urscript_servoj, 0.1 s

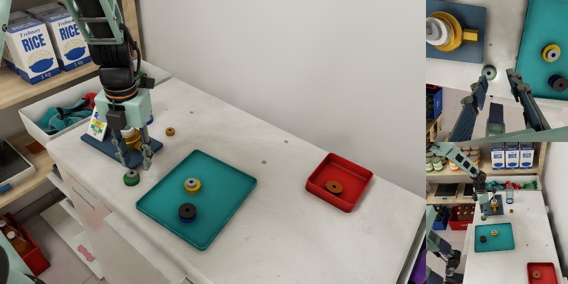R joints -16 29 17 119 -17 33 17, 392 206 79, 1 -1 -100, 47 -88 2, 42. Torso joints 412. Base. Camera 97 -269 605, 58 48 -66, 65 -76 3
servoj([-0.2708, 0.5144, 0.3021, 2.0846, -0.2984, 0.5823, 0.2951])
rq_move(177)
set_torso([0.412])
set_base([0.000, 0.000, 0.0000])

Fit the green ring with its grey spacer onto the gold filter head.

servoj([-0.3292, 0.5523, 0.2880, 2.0883, -0.3124, 0.5415, 0.3536])
